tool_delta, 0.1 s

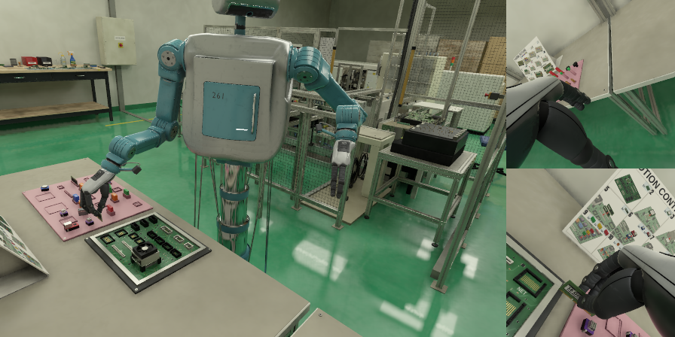R -479 545 890, -4 100 -5, -66 -7 -75, 0, tips 15 41 124, 24 54 125, 6 54 125. L 274 392 863, 0 100 0, 20 0 98, 96, tips 15 12 123, 21 -106 124, 4 -106 125. Base. Camera 622, 2 38 93, 100 -6 0

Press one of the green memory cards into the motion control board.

R553504500499501499500t502517493i497491496m499492496 L500500500 B500500500
